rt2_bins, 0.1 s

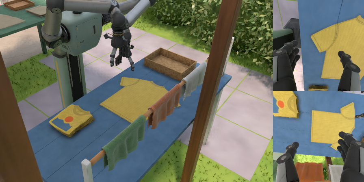R 509 -115 1146, 0 0 -100, -17 98 0, 113, tips 0 -67 145, 23 64 146, 0 64 146, -23 64 146. L 349 140 911, -1 0 -100, 100 1 -1, 113, tips 0 67 145, 23 -63 147, 0 -63 147, -23 -63 147. Base. Camera 1369 -1086 1908, -47 64 -61, 79 61 3

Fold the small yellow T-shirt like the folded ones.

0 124 126 121 128 128 137 43 128 127 128 128 128 128 128 128 128 128 128 128 127 128 126 128 128 128 44 128 125 128 128 130 128 128 130 128 128 130 128 128 128 128
